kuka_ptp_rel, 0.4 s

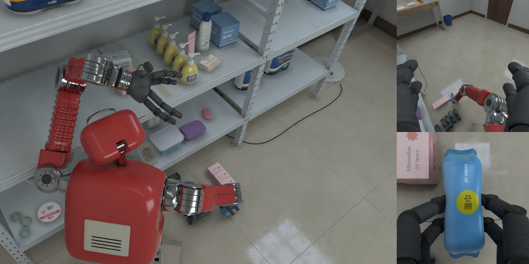R joints 68 35 -110 42 -142 24 19, 542 -489 51, 27 -29 -92, -71 -71 2, 23, tips 18 -20 145, 18 20 145, -18 20 145, -18 -19 145. L joints 159 -1 -32 94 96 -85 127, 273 -162 1167, 18 -88 -43, -98 -15 -11, 126, tips 18 74 147, 18 -74 147, -18 -74 147, -18 74 147. Torso joints 48. Camera -459 -259 1913, 64 1 -77, 12 -99 9

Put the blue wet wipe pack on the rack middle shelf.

R: PTP_REL {A1 9.93, A2 14.20, A3 -2.09, A4 27.07, A5 -3.17, A6 9.90, A7 1.66}
R: GRIP(9.9)
R: SET_thumb({thumb_x -0.1, thumb_y -2.5, thumb_z 1.5})
R: SET_index({index_x 0.0, index_y 4.9, index_z 2.5})
R: SET_middle({middle_x 0.0, middle_y 5.5, middle_z 2.5})
R: SET_ring({ring_x 0.0, ring_y -4.6, ring_z 2.1})
L: PTP_REL {A1 -0.08, A2 0.02, A3 -0.01, A4 0.08, A5 -0.01, A6 0.02, A7 0.03}
